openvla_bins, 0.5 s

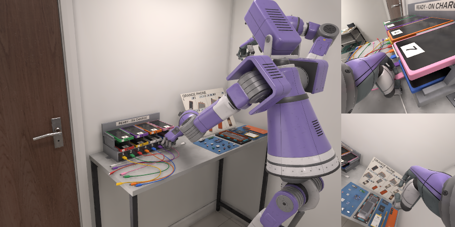R 431 -303 1459, -1 96 27, -63 -21 74, 11, tips 17 28 106, 17 66 108, 6 43 74, -10 40 66. L -16 189 1423, -22 83 52, 77 -19 62, 8, tips 15 -30 107, 18 -61 107, 7 -45 63, -10 -43 56. Base. Camera 1428, 1 -96 -27

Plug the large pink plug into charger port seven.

128 128 128 128 128 128 31 128 128 128 128 128 128 128 128 128 128 128 128 135 131 121 128 129 128 25 130 127 128 128 127 128 128 130 135 128 131 134 128 128 128
